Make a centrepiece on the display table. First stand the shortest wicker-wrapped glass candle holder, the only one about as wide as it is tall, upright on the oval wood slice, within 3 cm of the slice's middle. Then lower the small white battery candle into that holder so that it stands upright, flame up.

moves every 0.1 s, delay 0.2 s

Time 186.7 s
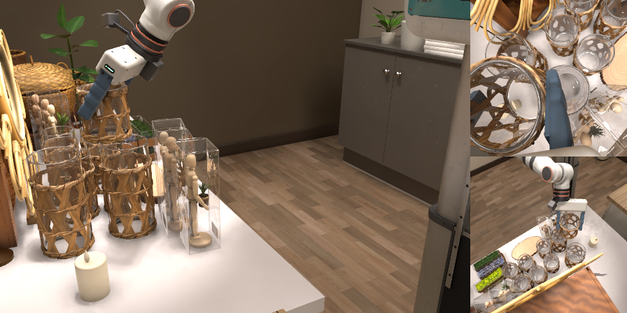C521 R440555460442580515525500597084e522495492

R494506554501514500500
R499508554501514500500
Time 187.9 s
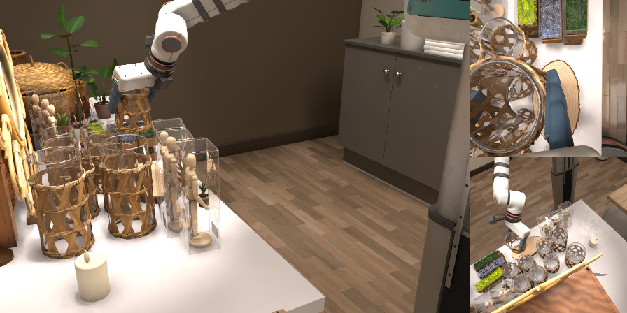C521 R446575524460580545574500567084e526498494

R511543484499497501500
R505535485
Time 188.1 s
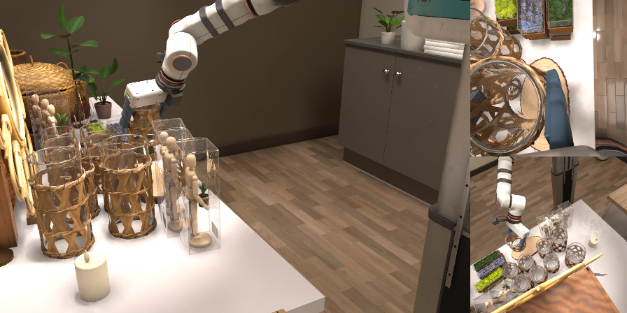C521 R451585526460580546575499566084e528505493

R503525490500498501500
R502517495
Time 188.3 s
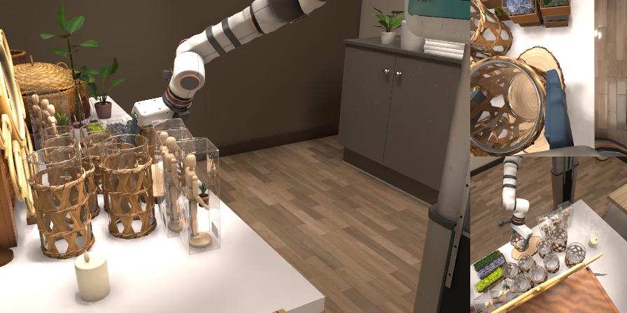C521 R454595523459580545574500567084e530513490

R501511497
R501505498
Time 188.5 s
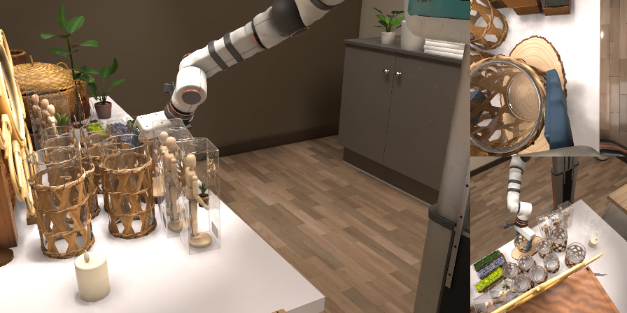C521 R454601521459579545573500568084e530518487

R502501498
hold
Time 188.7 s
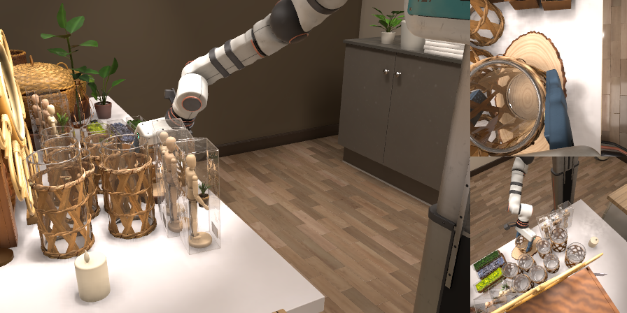C521 R454604521458579544573500569084e529520485

hold
R501501498500500499512
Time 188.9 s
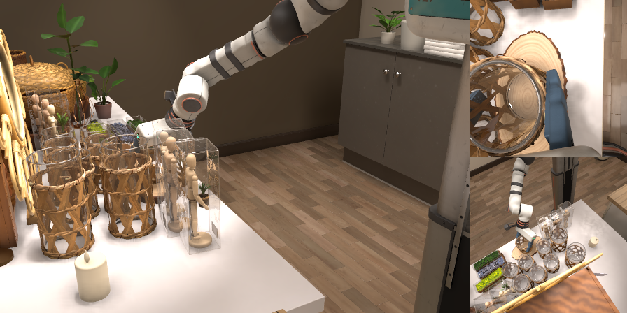C521 R454605521458579544573500569084e529521485

hold
hold
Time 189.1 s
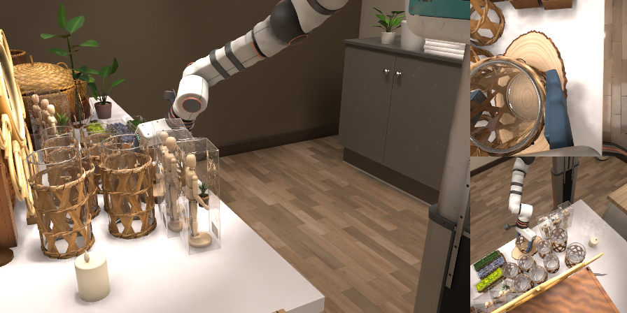C521 R454605521458579544573500569084e529521485

hold
R502499499
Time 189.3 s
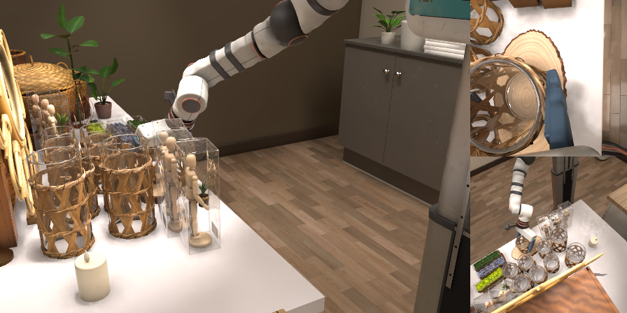C521 R454605521458579544573500569093e529521484

R504498501
R505494501
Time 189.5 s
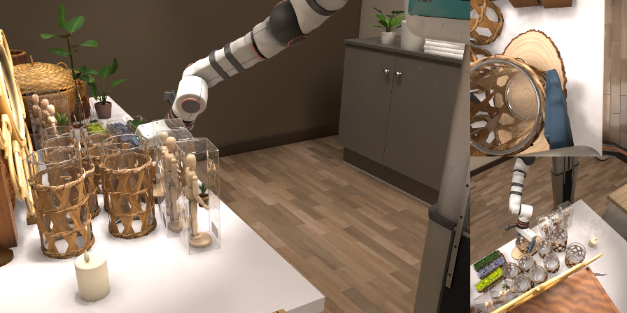C521 R454605521458580544573500569096e529521484

R504487499
R504476497
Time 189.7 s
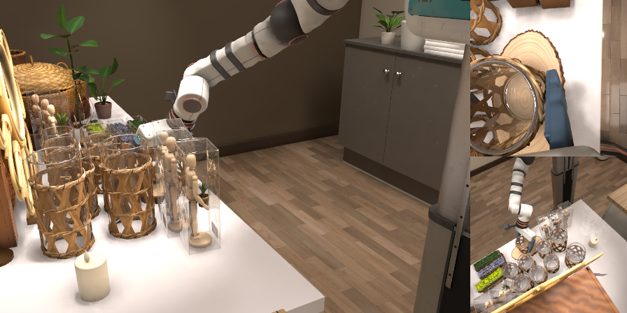C521 R455605522458580544573500569096e529521485

R504463496
R500459492501499500492
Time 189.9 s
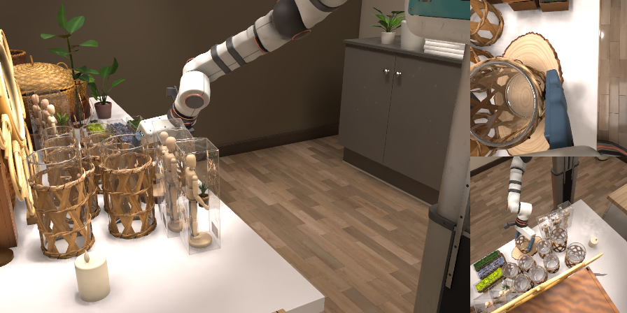C521 R455601521458579544573500569096e531518487

R493460486501496500500
R485466476501492500476
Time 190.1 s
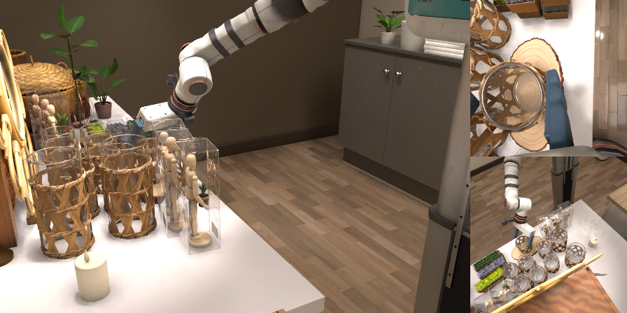C521 R456593521458579544572500569096e531510492

R478473464501489500500
R474476457501487501486
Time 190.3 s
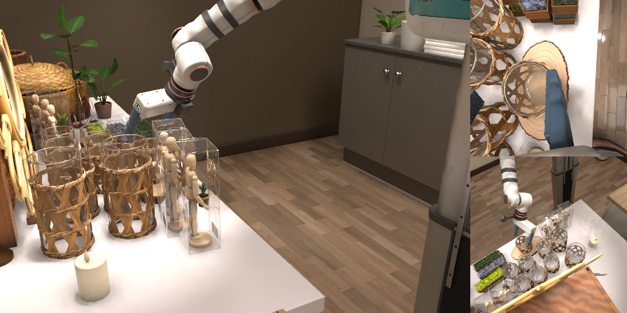C521 R455586519456579543570500571090e528499495

R475478454500487501500
R479480453500486501485
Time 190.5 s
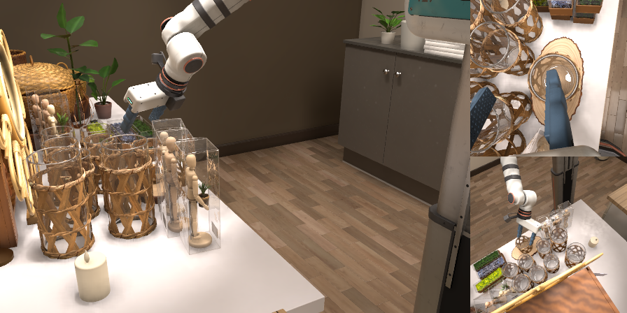C521 R448579508452578539562499578067e525493494

R483481451500485501500
R487483449500485501485
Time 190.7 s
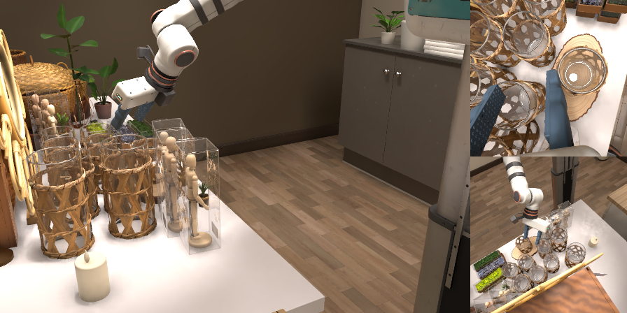C521 R443575498447578534554500584054e524493494

R490485447500485501500
R493488446500485501492
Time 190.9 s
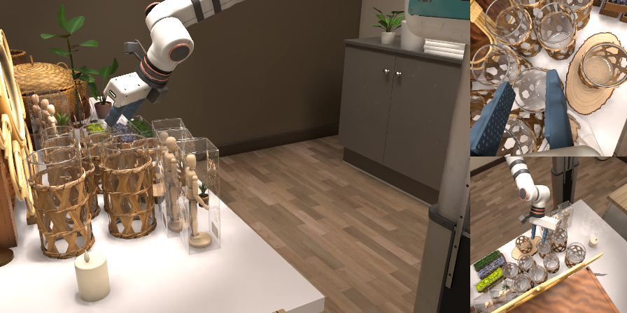C521 R439570487443577528544500590040e524495493

R496492445500484500500
R500497444500484500500
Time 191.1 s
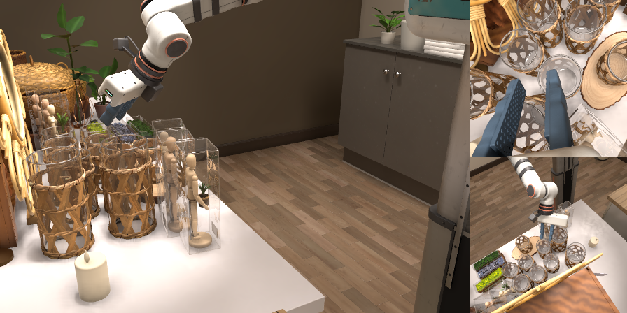C521 R438567475440577521533500594027e525498493

R502502444499484500500
R504507445499484500500
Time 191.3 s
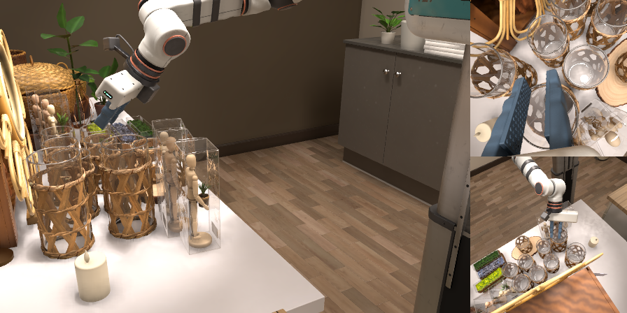C521 R437566466438577516524499597024e525504491

R507513447499484500500
R509520449500485499500
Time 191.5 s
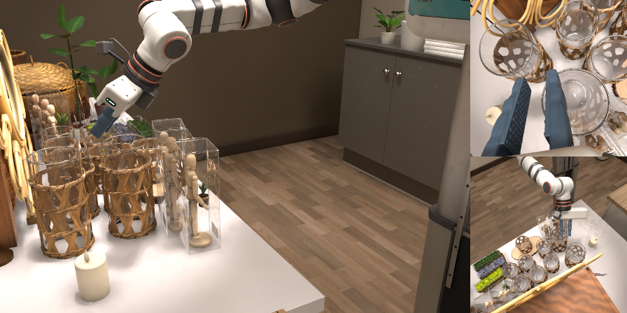C521 R438567451437577506509500600024e525512488

R510525451500485498500
R511529454500486497500
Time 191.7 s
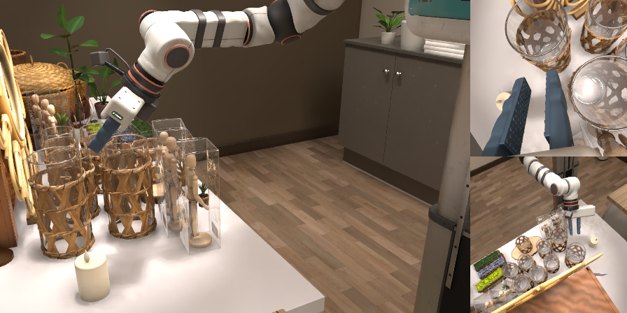C521 R440571439437577498497500600024e526520483

R512532457500487497500
R511533459500487497500
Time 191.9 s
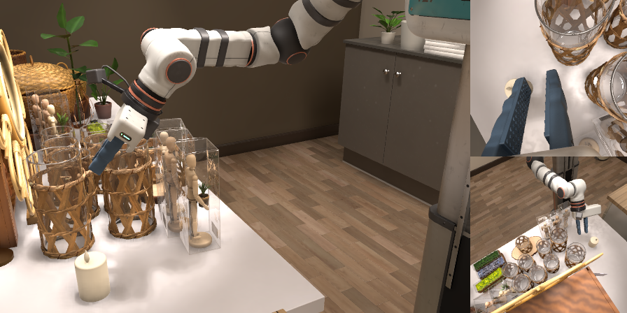C521 R442577429439579492486499599024e528529476

R508534461500488496500
R502530467500491497500
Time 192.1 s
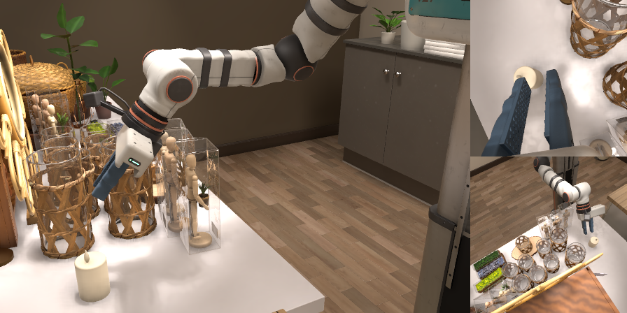C521 R444582421441580488478499598024e530536468

R497524478500494498500
R496515490500497499500
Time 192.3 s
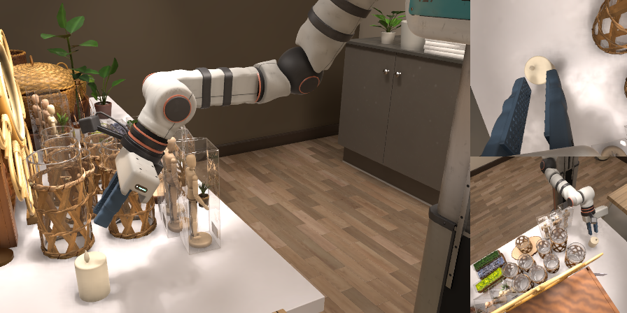C521 R446592411445582482468499595024e531540460

R498506497
hold
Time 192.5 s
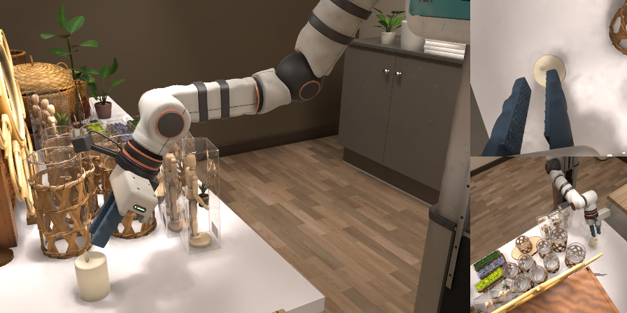C521 R445597407447583480464500593024e530542454

hold
hold
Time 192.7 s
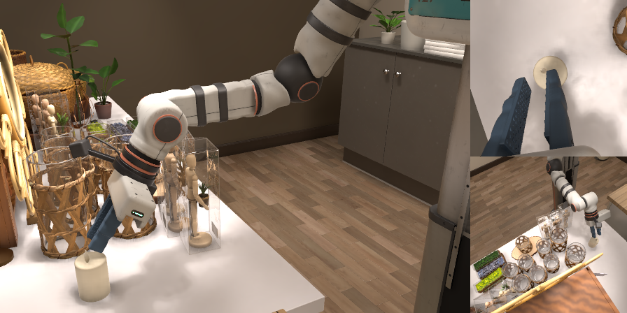C521 R444597406447583480464500593024e530542452

hold
R501499501
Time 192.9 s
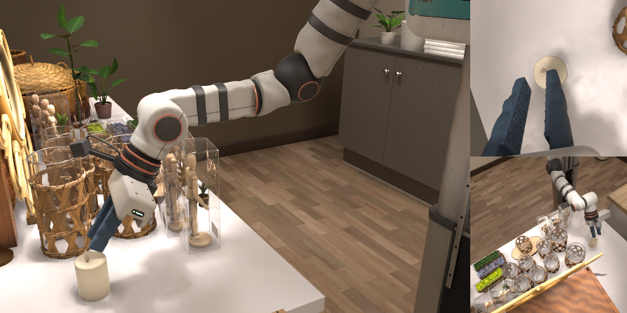C521 R444597407447582480464500593024e530542452

hold
hold
hold
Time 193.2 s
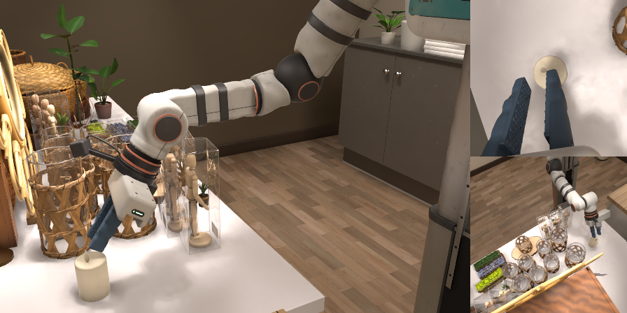C521 R444597407447582480464500593024e530542453

R497504498500499500500
R492510496
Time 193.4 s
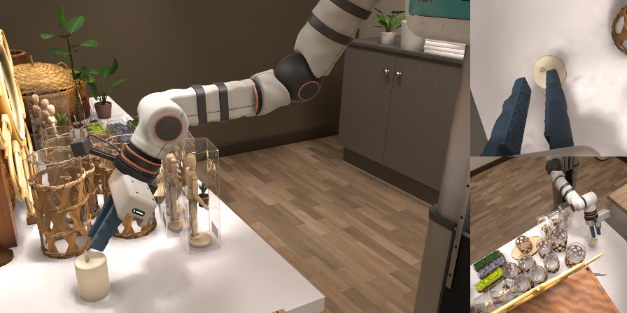C521 R444597407447582480464500593024e530542453

R491511496
R492509496
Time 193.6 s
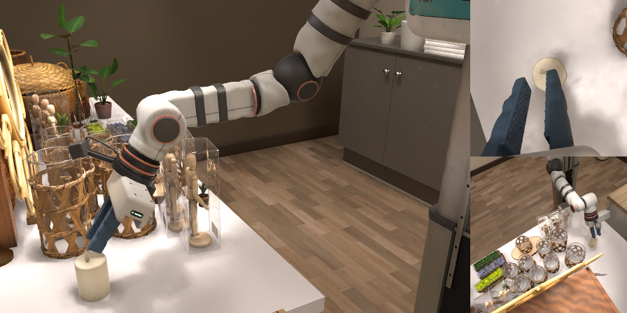C521 R443599407447582479463500593024e529542452

R494507497
R497505497500500500489
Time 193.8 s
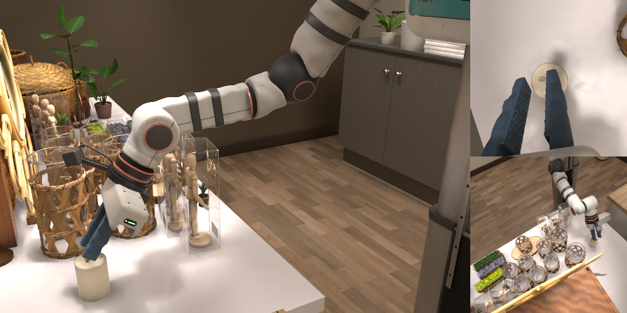C521 R441601406448583479463500593024e527542449

R500502496
R503500495
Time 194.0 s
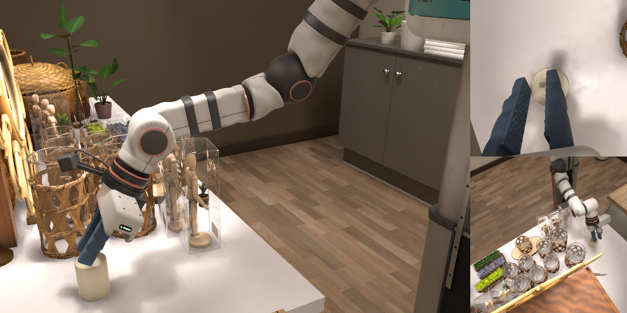C521 R439603405448583479463500593024e526541447

hold
hold
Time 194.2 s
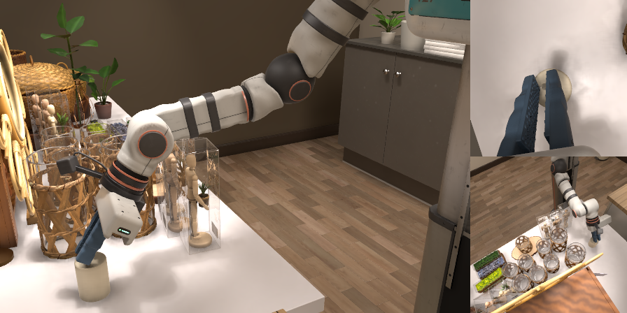C521 R439603404448583479463500593013e525541446

hold
R501500500500500500487
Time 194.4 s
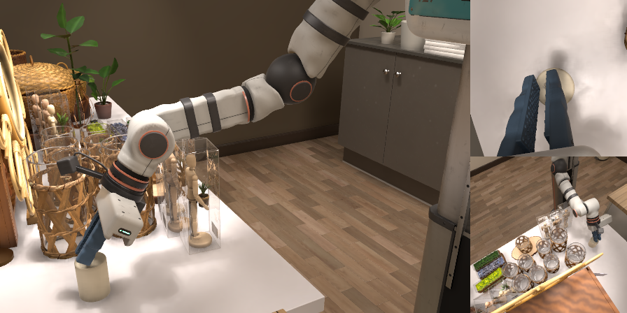C521 R440603404448583479463500593013e525541446

hold
hold
R501499499
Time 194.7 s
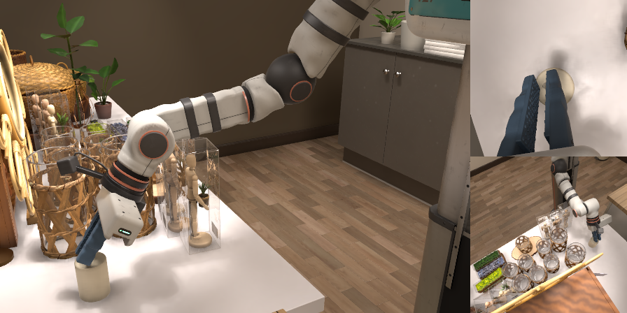C521 R440603404448583479463500593013e525541446

hold
hold
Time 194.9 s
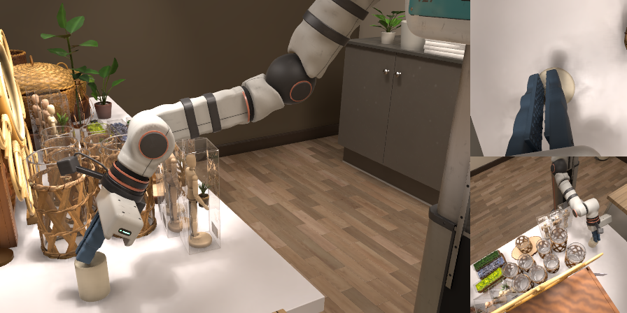C521 R440603404448583479463500593008e525541446

R501497499
R501492499
R501486500
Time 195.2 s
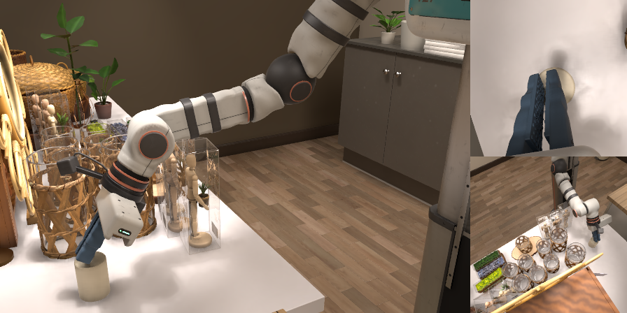C521 R440603404448583479463500593008e525541446

R501479501
R501477503500501500500
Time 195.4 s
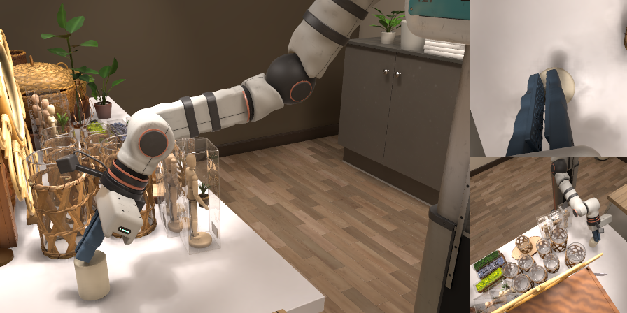C521 R440602404448583479463500593008e526541447

R501480504500502500500
R500487504500502500500
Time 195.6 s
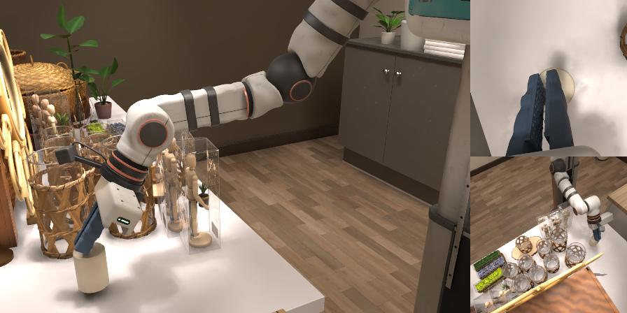C521 R440598404448583479463500593008e526541448

R500494502
hold
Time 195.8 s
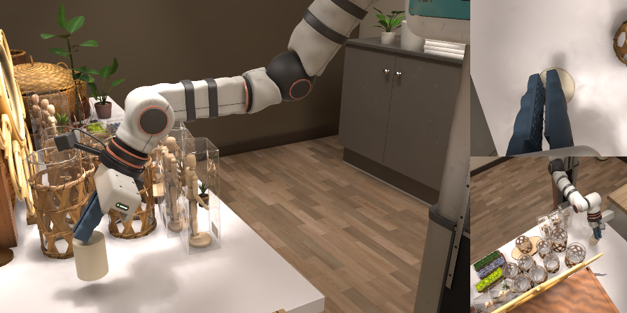C521 R440593405447583480464500593008e526541450

hold
hold
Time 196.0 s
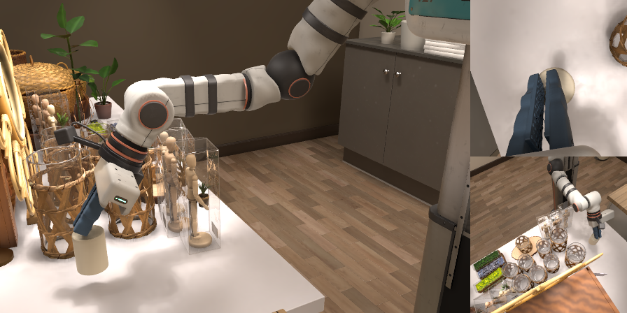C521 R440592406447583480465500594008e525540451

R501490504500502500500
R501479509500505500500
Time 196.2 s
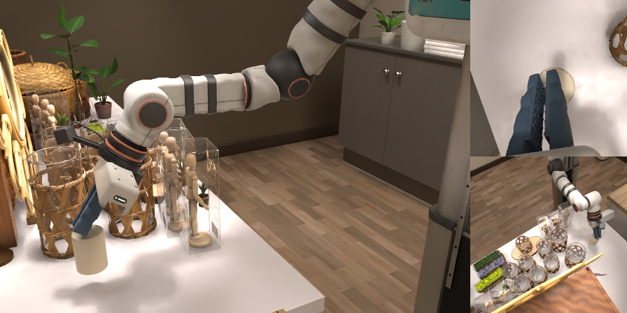C521 R439592406447583480465500594008e525540451

R502469516500508500500
R503461522501510501500
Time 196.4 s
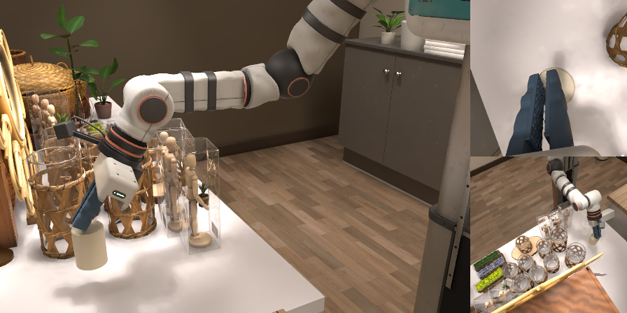C521 R439589407447583481467501595008e525540452

R503457526501511500500
R503457529500512500500
